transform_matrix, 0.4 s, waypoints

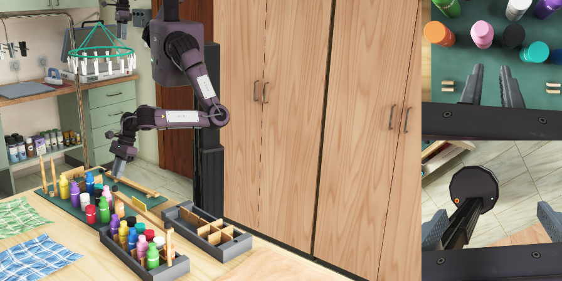R 223 -283 566, 12 6 -99, 2 -100 -6, 110. L 399 354 128, 37 16 -91, 39 -92 0, 20. Base. Camera 637 1920 827, -35 -87 -34, -93 37 0
right matrix: 0.993 0.016 0.120 0.223 0.009 -0.998 0.060 -0.283 0.121 -0.058 -0.991 0.566; gripper: 0.110
left matrix: 0.841 0.390 0.375 0.399 0.354 -0.921 0.163 0.354 0.409 -0.005 -0.913 0.128; gripper: 0.020
base: 0.000 0.000 0.000

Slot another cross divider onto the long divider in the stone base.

right matrix: 0.993 0.016 0.119 0.223 0.009 -0.998 0.061 -0.284 0.120 -0.060 -0.991 0.565
left matrix: 0.843 0.414 0.344 0.472 0.383 -0.910 0.157 0.226 0.379 0.000 -0.926 0.138
